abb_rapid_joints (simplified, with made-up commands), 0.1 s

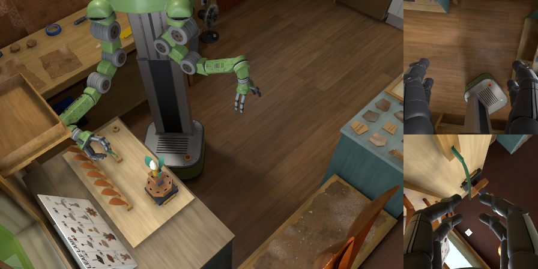R joints 23 1 58 36 104 -112 -94, 608 -164 140, 36 85 -38, -54 52 66, 27, tips 18 -22 147, 18 22 146, -18 22 147, -18 -22 146. L joints 65 -45 93 68 132 131 -153, 237 534 119, 8 19 -98, 77 -64 -5, 126, tips 18 74 147, 18 -74 147, -18 -74 147, -18 74 147. Torso joints 734. Base. Camera 1525 479 1540, -59 -10 -80, -8 99 -6
T_ROB_R: MoveAbsJ [22.6,0.8,57.9,36.2,104.4,-111.8,-93.5], v10, fine, tool0;
T_ROB_R: g_MoveTo 27.4;
T_ROB_R: Set_thumb [18.4,-21.8,146.6];
T_ROB_R: Set_index [18.4,21.7,146.5];
T_ROB_R: Set_middle [-18.4,21.9,146.8];
T_ROB_R: Set_ring [-18.4,-22.3,146.3];
T_ROB_L: MoveAbsJ [65.4,-45.3,92.7,68.4,132.4,131.0,-153.1], v10, fine, tool0;
T_ROB_L: g_MoveTo 126.1;
T_ROB_L: Set_thumb [18.4,74.0,146.6];
T_ROB_L: Set_index [18.4,-74.1,146.5];
T_ROB_L: Set_middle [-18.4,-74.1,146.5];
T_ROB_L: Set_ring [-18.4,74.1,146.5];
Set_torso [734.2];
Set_base [0.0,0.0,0.0];

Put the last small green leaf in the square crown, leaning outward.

T_ROB_R: MoveAbsJ [22.5,1.0,56.3,38.3,104.4,-111.9,-92.6], v100, fine, tool0;
T_ROB_R: Set_thumb [18.4,-21.8,146.5];
T_ROB_R: Set_index [18.4,21.8,146.4];
T_ROB_R: Set_middle [-18.4,21.6,146.8];
T_ROB_R: Set_ring [-18.4,-22.4,146.3];
Set_base [0.1,0.0,0.0];
